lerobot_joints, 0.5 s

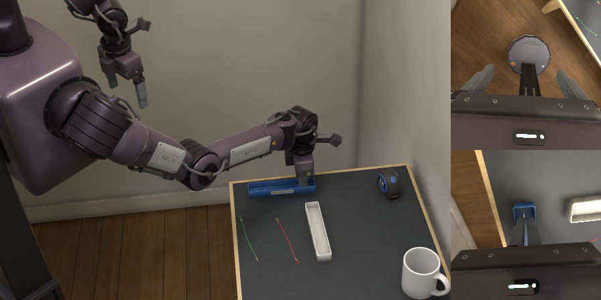R joints 36 -1 -1 41 0 -77 42, 612 -212 828, 0 0 -100, -65 -76 0, 6. L joints 138 24 -114 135 -57 29 -160, 307 61 1172, 0 0 -100, 0 -100 0, 110. Torso joints 871. Camera -349 -1135 2134, 46 59 -66, 73 -67 -10
{"right_j1.pos": 35.9, "right_j2.pos": -0.8, "right_j3.pos": -1.2, "right_j4.pos": 41.0, "right_j5.pos": -0.4, "right_j6.pos": -76.9, "right_j7.pos": 42.1, "right_grip.pos": 5, "left_j1.pos": 137.6, "left_j2.pos": 24.0, "left_j3.pos": -113.7, "left_j4.pos": 135.1, "left_j5.pos": -57.3, "left_j6.pos": 28.5, "left_j7.pos": -159.6, "left_grip.pos": 100, "t1.pos": 870.8}

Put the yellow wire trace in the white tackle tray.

{"right_j1.pos": 38.0, "right_j2.pos": -0.9, "right_j3.pos": -1.3, "right_j4.pos": 35.6, "right_j5.pos": -0.2, "right_j6.pos": -73.4, "right_j7.pos": 42.1, "right_grip.pos": 7, "left_j1.pos": 137.6, "left_j2.pos": 24.0, "left_j3.pos": -113.7, "left_j4.pos": 135.1, "left_j5.pos": -57.3, "left_j6.pos": 28.5, "left_j7.pos": -159.6, "left_grip.pos": 100, "t1.pos": 870.9}
